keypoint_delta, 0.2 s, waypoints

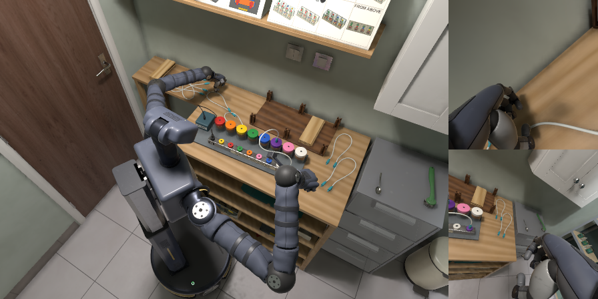R 253 977 521, 0 100 0, 86 0 51, 15, tips 17 26 107, 17 68 108, 6 44 74, -10 40 66, -22 39 60. L -59 1299 1401, 0 100 0, -59 0 -81, 15, tips 17 -25 107, 18 -68 108, 7 -43 74, -10 -40 66, -22 -39 60. Base. Camera 2204, -2 81 58, 100 3 0

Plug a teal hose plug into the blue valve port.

R500500500t500500500i500500500m500500500r500500500l500500499 L500498507503500504498500497t500501500i500500500m500500500r500500499l500500500 B500500500
